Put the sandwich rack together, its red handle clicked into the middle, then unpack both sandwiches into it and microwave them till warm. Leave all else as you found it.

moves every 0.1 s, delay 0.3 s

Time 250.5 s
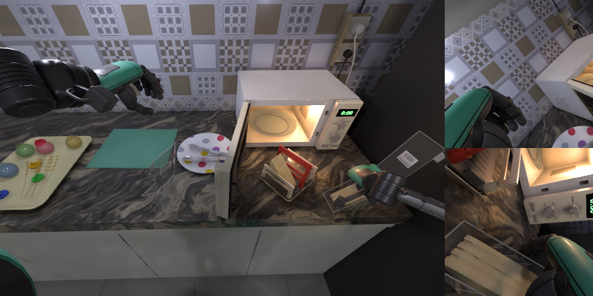C543 R615633339558581506489500599086t515497624i524597625m506598625r490540566l478539559e623560240 L459557345520587546466550420026t515473624i521433626m504433625r488432622l472430609e374540253 E508543

Rt500506500i500495500m500495500
Rt500505500i500495500m500495500
Rt500504500i500498500m500499500
Rt500512500i499495500m500496499r500501498l501500499
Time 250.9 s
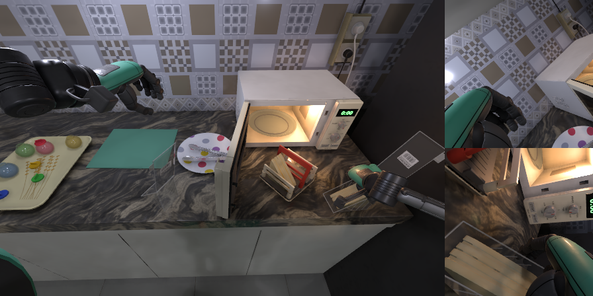C543 R615633339558581506489500599072t515504624i524591625m506591625r490540566l478539559e623560240 L459557345520587546466550420026t515473624i521433626m504433625r488432622l472430609e374540253 E508543

Rt501520499i499491500m500492499r500500497l501500497
Rt501522499i499490500m500490499r500500497
Rt501523498i499488500m500489499r500500497l501500497
Rm500488499r500500497
Rr500500497l500500498
Rr500500497l500500498
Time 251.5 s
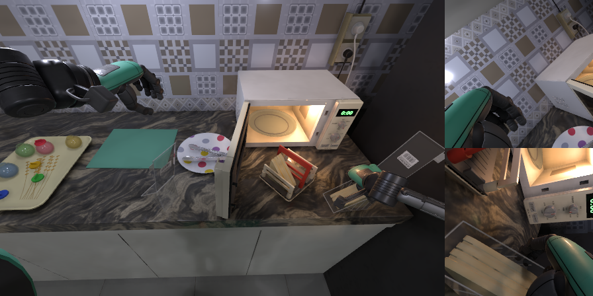C543 R615633339558581506489500599069t515506624i524590625m506590625r490540563l479540556e623560240 L459557345520587546466550420026t515473624i521433626m504433625r488432622l472430609e374540253 E508543

hold
Rr500501497l500501498
R499499500501500499500
R496495500501500495500
R492491499501500491500r499501499l500501499
R489489499501500488500
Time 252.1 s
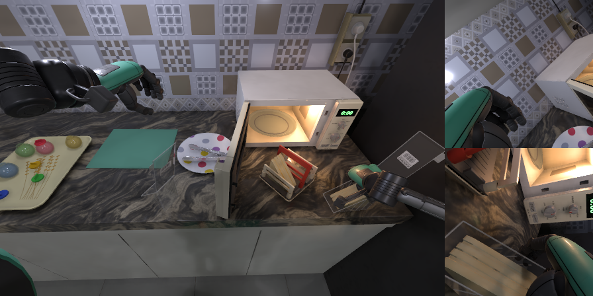C543 R615633339558581506489500599069t515506624i524590625m506590625r491540559l479540553e623560240 L459557345520587546466550420026t515473624i521433626m504433625r488432622l472430609e374540253 E508543

R489490499501500487500
R488490499501500487500r500501499
R488490499501500488500
R489491499501500488500
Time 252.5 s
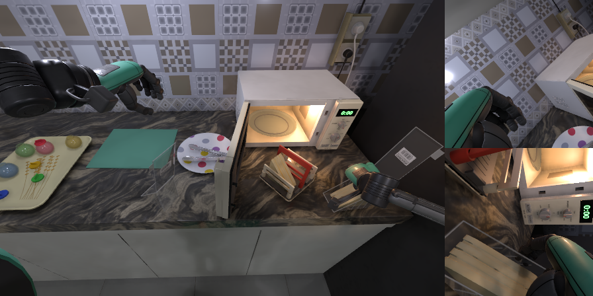C543 R612630339567574507489499599069t515506624i524590625m506590625r490541557l478541552e622562242 L459557345520587546466550420026t515473624i521433626m504433625r488432622l472430609e374540253 E508543

R489493499501500489500
R491494498500500491500
R493495499500500493500
R494496500500500494500
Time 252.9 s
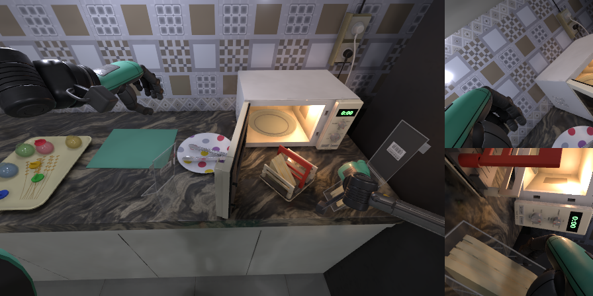C543 R608625338579560509489499599069t515506624i524590625m506590625r490542556l478541551e620565245 L459557345520587546466550420026t515473624i521433626m504433625r488432622l472430609e374540253 E508543

R494497499500500495500
R494498499501501495500
R494498499501500495500
R495497499500500495500
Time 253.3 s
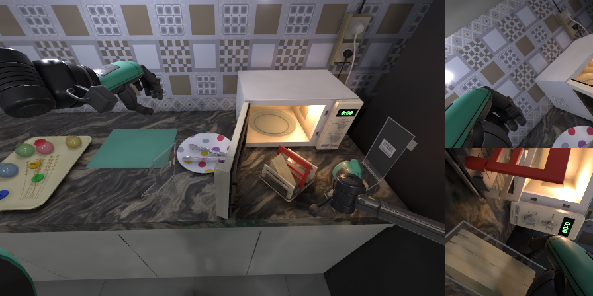C543 R605623338586551509489500599069t515506624i524590625m506590625r490542556l478541551e618568248 L459557345520587546466550420026t515473624i521433626m504433625r488432622l472430609e374540253 E508543

R496497499500500495500
R497498500
hold
hold
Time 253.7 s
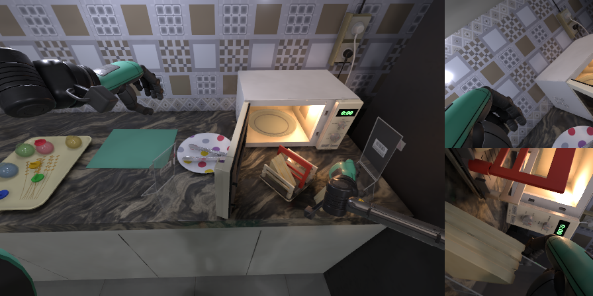C543 R603622338589544509490500599069t515506624i524590625m506590625r490542556l478541551e617569250 L459557345520587546466550420026t515473624i521433626m504433625r488432622l472430609e374540253 E508543

R505503501500500505500
R511505501499500511500
R514507501499500514500e510487490
R514507501499500514500
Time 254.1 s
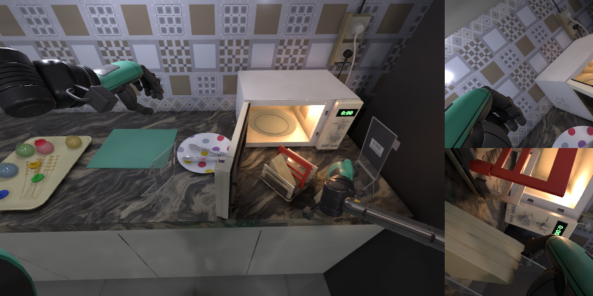C543 R602621338590543510489500599069t515506624i524590625m506590625r490542556l478541551e616569250 L459557345520587546466550420026t515473624i521433626m504433625r488432622l472430609e374540253 E508543

R514508501499500514500
R514509501499500514500
R513509501499500514500
R512509501499500513500
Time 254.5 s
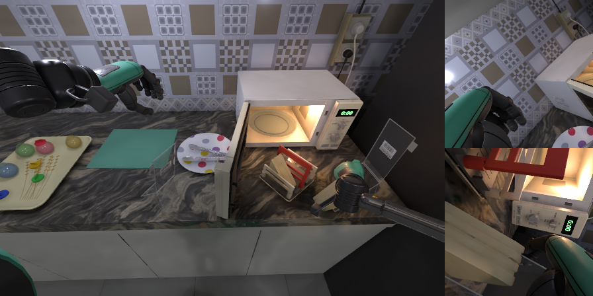C543 R607625338582557509490500599069t515506624i524590625m506590625r490542556l478541551e619566247 L459557346520587546466550420026t515473624i521433626m504433625r488432622l472430609e374540253 E508543

R510508501499500512500
R509508501499500511500
R506506500500500508500
R504504500500500505500
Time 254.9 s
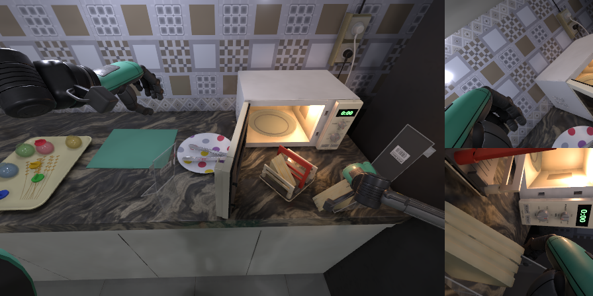C543 R612630339569572507490500599069t515506624i524590625m506590625r490542556l478541551e622562242 L459557345520587546466550420026t515473624i521433626m504433625r488432622l472430609e374540253 E508543

R502502500500500503500
hold
R500500500
hold
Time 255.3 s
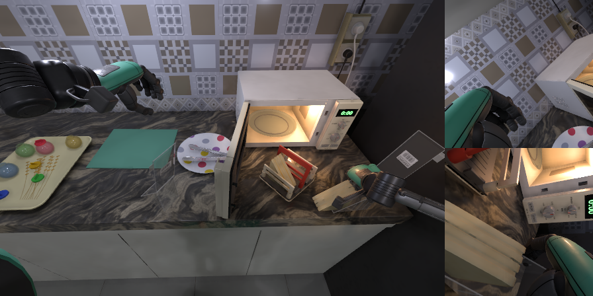C543 R615633339559580506490500599069t515506624i524590625m506590625r490542556l478541551e623561240 L459557345520587546466550420026t515473624i521433626m504433625r488432622l472430609e374540253 E508543

Rt500517499i500491500m500491499r500501500
Rt500506500i500497500m500497500
Rt500499500i500501500m500501500r500499500
Rt500499500i500501500m500501500r500499500
Rt500499500i500502500m500502500
Rt500498500i500502500m500502500
Rt500493500i500505500m500505500r500500501l500499501
Rt500490500i500508500m500509500r500498503l500499504
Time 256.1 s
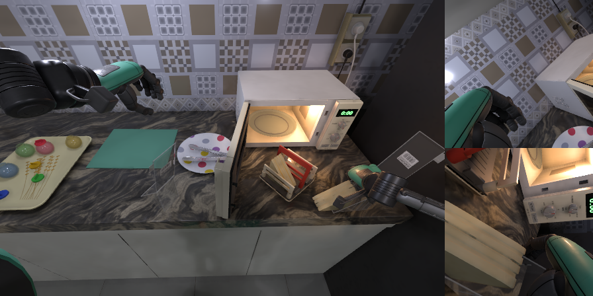C543 R615633339558581506490500599074t515504624i524592625m506592625r490542556l478541551e623561240 L459557345520587546466550420026t515473624i521433626m504433625r488432622l472430609e374540253 E508543

Rt500493500i500506500m500506500r500499506l500499503
Rr500499504l501498503
Rr500500503l501498503
Rr500500502
Rr500500502
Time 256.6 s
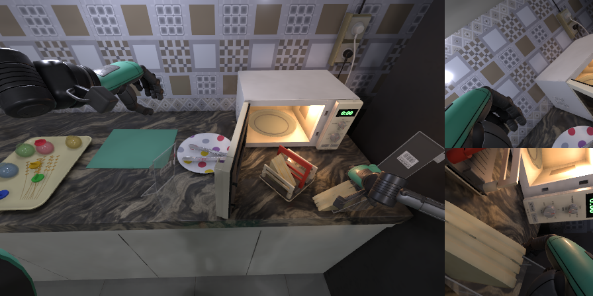C543 R615633339558581506490500599091t515494624i524600625m506600625r490540561l478540555e623561240 L459557345520587546466550420026t515473624i521433626m504433625r488432622l472430609e374540253 E508543

Rr500500502l500500502
Rr500500502
R499498500t500503500i499496500m500497500r500500502l500501502
R496489500t500505501i499497501m500498500l500501501
R492479499t501513501i499494501m500494500r500501498l500501499
R487472498t500501500i500499500m500499500r499500500l501500500
R484470496500502501500t500499499m500498500r500500501
